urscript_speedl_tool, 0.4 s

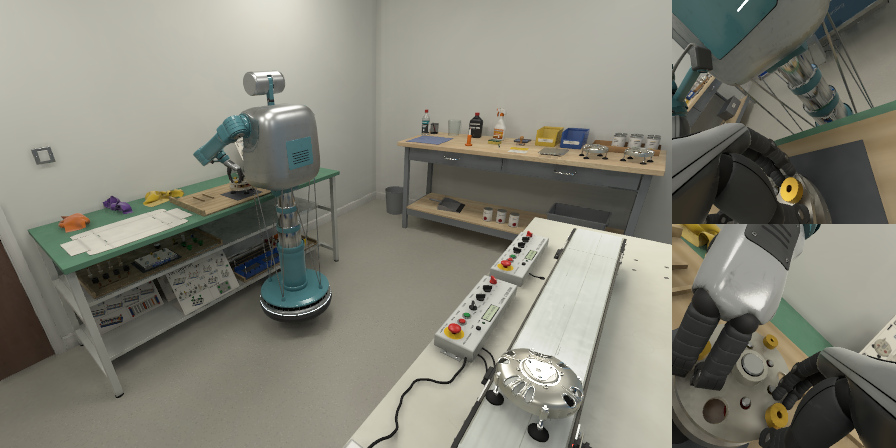R -596 634 2249, 0 100 1, -72 0 69, 31, tips 15 24 124, 24 70 125, 6 70 125. L -669 633 2166, -1 100 0, -99 -1 14, 32, tips 15 -23 124, 24 -70 126, 6 -70 126. Base. Camera 739, -2 41 91, 100 4 0

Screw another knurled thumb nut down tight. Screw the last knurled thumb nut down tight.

speedl(in_tool([0.002, -0.003, 0.002, 0.01, 0.01, -2.07]), a=5) # right
rq_move(173) # right
set_thumb([0.000, 0.000, 0.000]) # right
set_index([0.000, 0.000, 0.000]) # right
set_middle([0.000, 0.000, 0.000]) # right
speedl(in_tool([0.000, 0.003, 0.000, 0.00, 0.02, -2.06]), a=5) # left
rq_move(169) # left
set_thumb([0.000, 0.000, 0.000]) # left
set_index([0.000, 0.000, 0.000]) # left
set_middle([0.003, -0.003, 0.001]) # left
set_base([0.000, 0.000, 0.000])
